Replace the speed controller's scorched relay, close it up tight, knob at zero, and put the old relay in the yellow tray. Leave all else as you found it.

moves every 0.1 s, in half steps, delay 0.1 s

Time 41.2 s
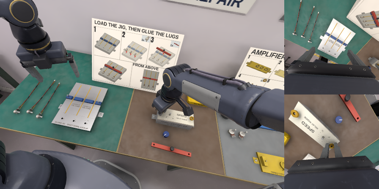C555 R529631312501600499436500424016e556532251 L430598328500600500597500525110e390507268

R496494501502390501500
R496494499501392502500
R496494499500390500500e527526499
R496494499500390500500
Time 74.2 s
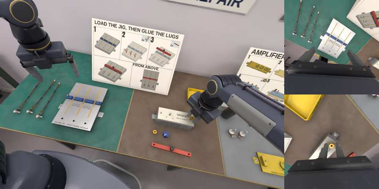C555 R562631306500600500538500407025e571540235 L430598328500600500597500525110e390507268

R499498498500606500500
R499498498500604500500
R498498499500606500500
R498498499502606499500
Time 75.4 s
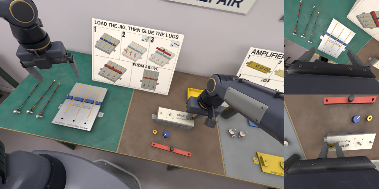C555 R562631306500600500404500527025e560529240 L430598328500600500597500525110e390507268

R499498498500606500500
R500498500502604499500
R498498499502606499500
R498498499500604500500
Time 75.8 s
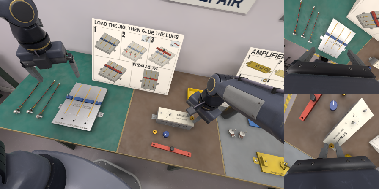C555 R562631306500600500459500591025e555526243 L430598328500600500597500525110e390507268

R499498498500604500500
R499500498500606500500e484492510
R499500498500604500500
R499500498500606500500
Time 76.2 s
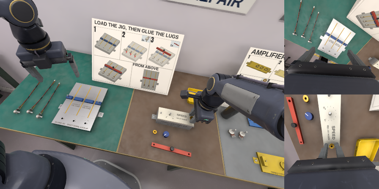C555 R562631306500600500534500594025e550524245 L430598328500600500597500525110e390507268

R499498498500604500500
R498498499502604499500
R499498498502598499500
R499498498500564500500
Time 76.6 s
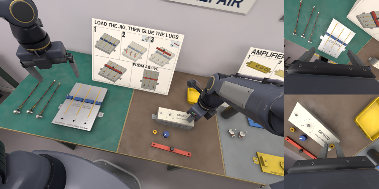C555 R562631306500600500589500545025e545522248 L430598328500600500597500525110e390507268

R499498498500524500500
hold
R499498498500498500475
R499498498500498500500
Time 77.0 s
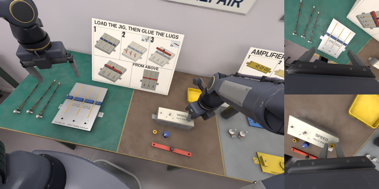C555 R562631306500600500594500535025e544521248 L430598328500600500597500525110e390507268

hold
hold
hold
hold
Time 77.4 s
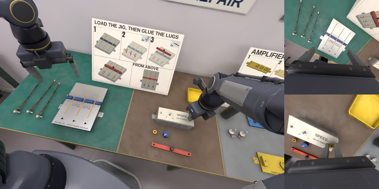C555 R562631306500600500593500536016e544521248 L430598328500600500597500525110e390507268

R496500499500492500500
R496500499500458500500
R496500499500418500500e525510487
R498498499500398500500
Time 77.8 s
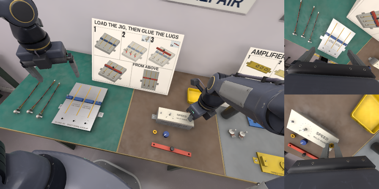C555 R562631306500600500579499562016e546522247 L430598328500600500597500525110e390507268

R498498499500394500500
R498498499500392500500
R496498499500394500500
R496498499498396501500
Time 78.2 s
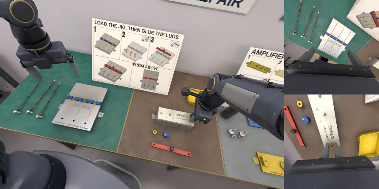C555 R562631306501600501514499599016e551524244 L430598328500600500597500525110e390507268

R496498499498394501500
R496498499500394500500e527516486
R498498499500394500500
R498498499500394500500
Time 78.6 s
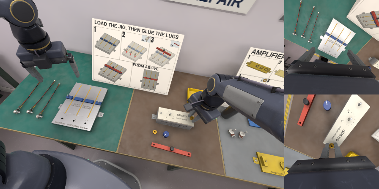C555 R562631306501600500439500580016e556527242 L430598328500600500597500525110e390507268

R496498499498396501500
R496498499498394501500
R496498499500394500500
R496496499500396500500e524518489
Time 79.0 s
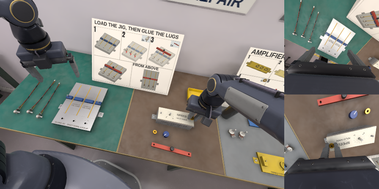C555 R562631306500600500401500516016e560529240 L430598328500600500597500525110e390507268

R496496499500394500500
R496496499500394500500
R496496499500394500500
R496496499500396500500
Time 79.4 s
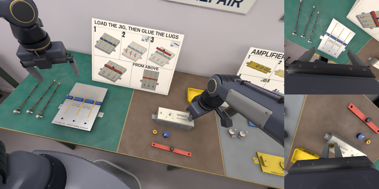C555 R562631306500600500419500441016e565533237 L430598328500600500597500525110e390507268

R496496499500396500500
R496496499500394500500e524524489
R496496499500396500500
R496496499500394500500
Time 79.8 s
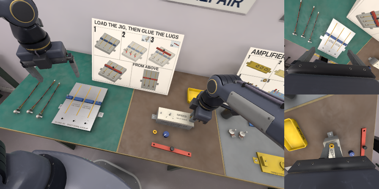C555 R562631306501600500482500402016e569537236 L430598328500600500597500525110e390507268

R496496499500394500500
R496496499500394500500
R496494499498392501500e521526492
R496494499498396501500
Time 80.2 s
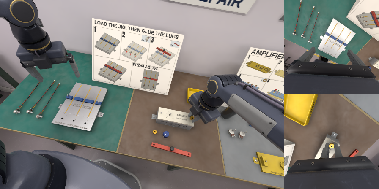C555 R562631306501600500557500418016e573542234 L430598328500600500597500525110e390507268

R496494499500402500500
R498496499501436502500
R498500499501478502500
hold
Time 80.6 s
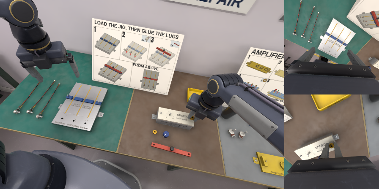C555 R562630306500600500588500453016e575544233 L430598328500600500597500525110e390507268

hold
R497488497500506500500
R495476495500512500500
R484472486500528500500
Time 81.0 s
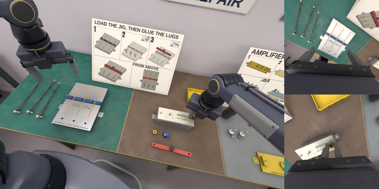C555 R562628305500600500586500449016e574543233 L430598328500600500597500525110e390507268

R471476470500548500500
R454486452500564500500
R442498439500574500500e473454468
R445516440500580500500
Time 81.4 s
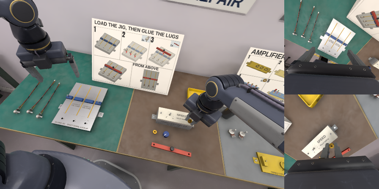C555 R553625297500600501557500418016e569534227 L430598328500600500597500525110e390507268

R456536452501584502500
R471560470499582502500
R488572487498576501500
R495566495500562500500
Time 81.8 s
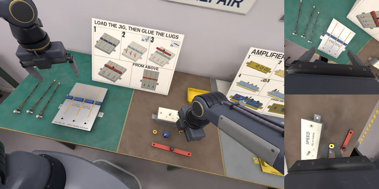C555 R547637290500600500501500400016e567532230 L430598328500600500597500525110e390507269

R497548497502542499500
R499530498500522500500
R499518498
hold
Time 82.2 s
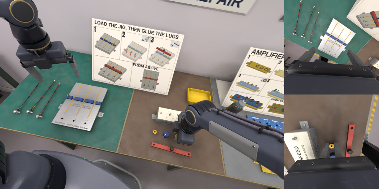C555 R547645290500600500481500402016e568535234 L430598328500600500597500525110e390507268

hold
R499498498
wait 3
R500498500500500500516
hold
hold
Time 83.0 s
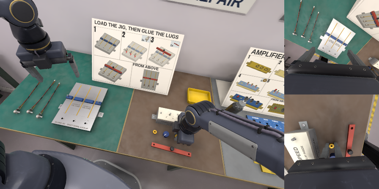C555 R547645290500600500481500402016e568535234 L430598328500600500597500525110e390507268

R498500499
hold
hold
R499496498
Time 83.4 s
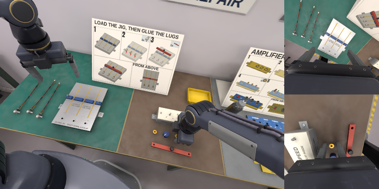C555 R547645290500600500481499402032e568535234 L430598328500600500597500525110e390507268

R499488498
R499476498502500499500
R500448500
R499422502500500500540
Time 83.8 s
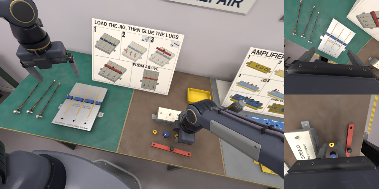C555 R547639290500600500481500402032e566532231 L430598328500600500597500525110e390507268

R497420519500500500540
R495434543500500500540
R495460566500500500540
R493484583500500500532
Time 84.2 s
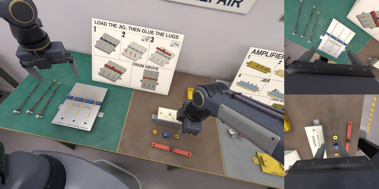C555 R546625298500600501481501402058e563528232 L430598328500600500597500525110e390507269

R494514570
R495534545
R498540517
R499536502e511524518
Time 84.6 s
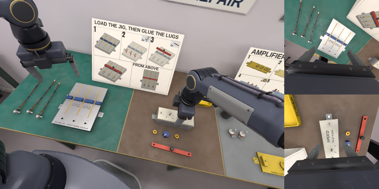C555 R545631309500600500481500402076e564535243 L430598328500600500597500525110e390507268

R499522498
hold
hold
R498498499500500500460
R498498499500500500460
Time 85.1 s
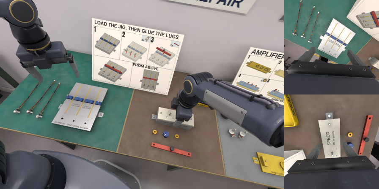C555 R545634309500600500481500402076e565537243 L430598328500600500597500525110e390507268

R499498498500500500460
R499498498500500500460
R499498498500500500460
R499498498500500500490
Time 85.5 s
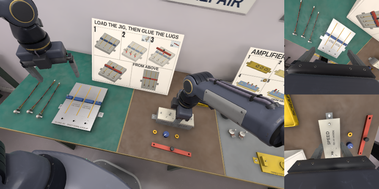C555 R545634309500600500481500402057e565537244 L430598328500600500597500525110e390507268

R499498498500500500490
R499498498500500500490
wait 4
R499486498
R499470498
R499452498
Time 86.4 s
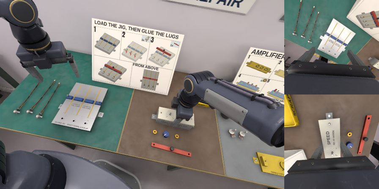C555 R545631309500600500481500402057e565536242 L430598328500600500597500525110e390507268

R503446495
R520456480
R537474461
R557488441
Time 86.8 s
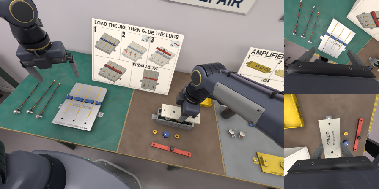C555 R549622305500600500481500402057e563531235 L430598328500600500597500525110e390507268

R572496429
R581498422e505484426
R578502421e502488431
R570514429
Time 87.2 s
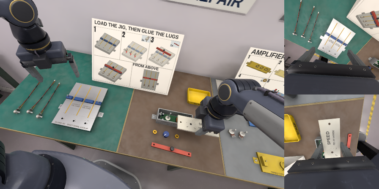C555 R565622290500600500481500402057e564527220 L430598328500600500597500525110e390507268

R559532441
R536562463
R516584483
R505582495
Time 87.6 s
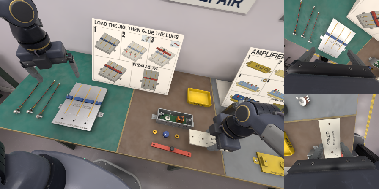C555 R574635282499600500481500402057e568531218 L430598328500600500597500525110e390507269

R499564498
R498540499
R498522499
hold
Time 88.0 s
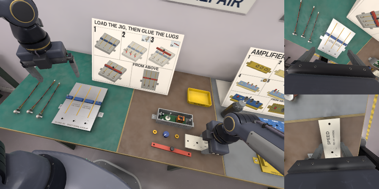C555 R574645282500600500481500402057e572536221 L430598328500600500597500525110e390507268

hold
R499500498
hold
R499500498500500500519
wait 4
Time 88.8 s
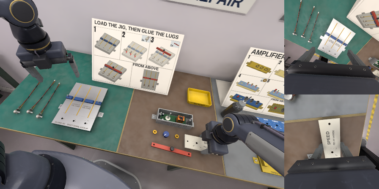C555 R574645281500600500481500402067e572536221 L430598328500600500597500525110e390507269

hold
R498496499
R498486499500504500500
R498470499500510500500
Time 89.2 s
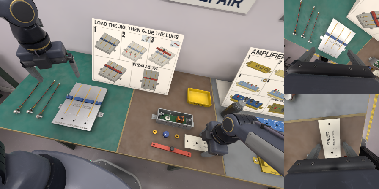C555 R574645281500600500481500402076e571536221 L430598328500600500597500525110e390507268

R498446501500534500500
R497424503500562500462e466458482
R487422512500580500500e462458491
R476434525500588500500e465466509
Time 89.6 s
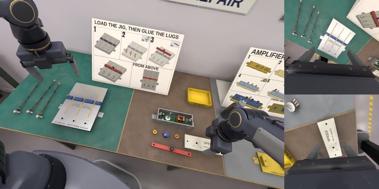C555 R574633282500600500450500413076e565528218 L430598328500600500597500525110e390507268

R459460546500588500500e478482533
R446482562500588500500
R437494573500590500500
R435498573500588500500
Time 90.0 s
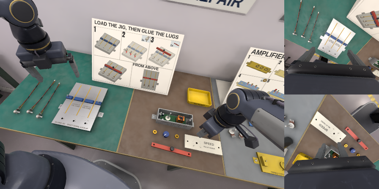C555 R565625293500600500408500461038e561525228 L430598328500600500597500525110e390507269

R440500568500580500500
R449502557500566500500
R466504536500544500500
R484506517502522499500
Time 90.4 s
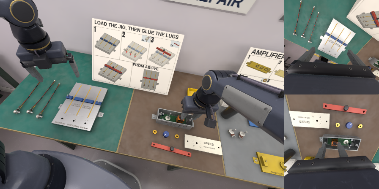C555 R553626306500600500401500513038e557526240 L430598328500600500597500525110e390507268

R493504504502508501500
hold
R499500498500500500500
hold
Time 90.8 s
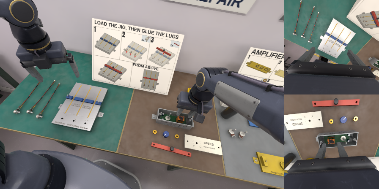C555 R552627308500600500402500519038e557527241 L430598328500600500597500525110e390507268

hold
R499508498
R499522498
R501538498
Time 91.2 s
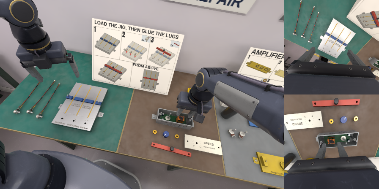C555 R552628308500600500402500519038e557528242 L430598328500600500597500525110e390507268

R501544498
R499540498e514522515
R499530498
R499514498
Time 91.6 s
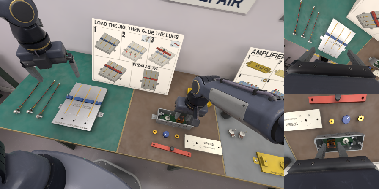C555 R552637308500600500402500519038e560532245 L430598328500600500597500525110e390507268

hold
hold
R500498500500500500462
hold
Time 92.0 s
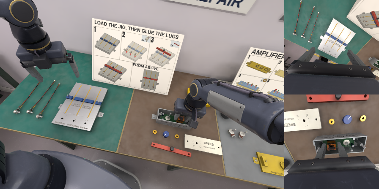C555 R552638308500600500402500519038e560532246 L430598328500600500597500525110e390507268

hold
hold
hold
hold
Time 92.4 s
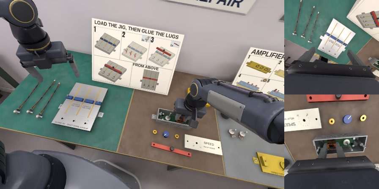C555 R552638308500600500402500519027e560532246 L430598328500600500597500525110e390507268

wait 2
R499490498
R499478498
R498460499
R500444500
R511438510
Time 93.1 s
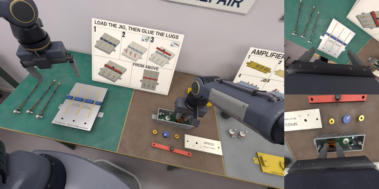C555 R552633308500600500402500519027e558529243 L430598328500600500597500525110e390507268

R525434524
R543452546
R561478564
R572494574
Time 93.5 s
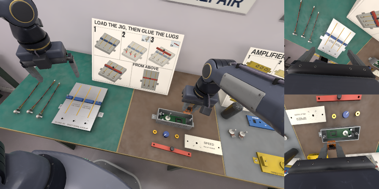C555 R559622315500600500402500519027e559531246 L430598328500600500597500525110e390507268

R575498579
R575500579
R573504578e506578569
R560522563
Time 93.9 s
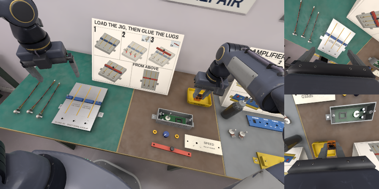C555 R575621332499600499402499519027e561545260 L430598328500600500597500525110e390507268

R545538546
R528542526
R511534510
R502520501
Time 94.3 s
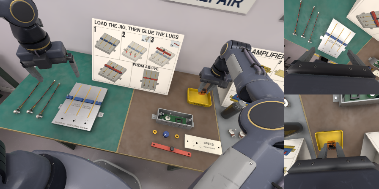C555 R583629341500600499402500519027e561556267 L430598328500600500597500525110e390507268

hold
hold
hold
R497508497
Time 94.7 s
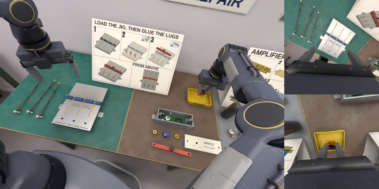C555 R583631341500600500402500519027e561556268 L430598328500600500597500525110e390507268

R499522496
R499534498
R499536498
R498530499
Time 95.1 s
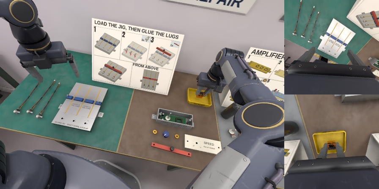C555 R583637341500600500402500519027e561559268 L430598328500600500597500525110e390507268

R499516498
R499506498
hold
hold
R499502498
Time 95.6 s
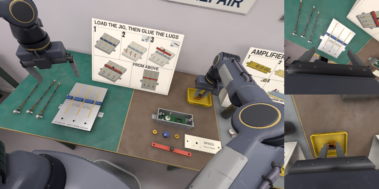C555 R583639341500600500402500519027e562560269 L430598328500600500597500525110e390507268

hold
hold
R499498498
hold
hold
hold
R499498498500500500511
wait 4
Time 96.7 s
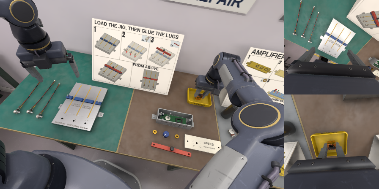C555 R583639341500600500402500519038e562560269 L430598328500600500597500525110e390507268

hold
R498496499 L497500503500500500460
R498486499 L491504513502500499460
R497466497502494499500 L483510529504500501460
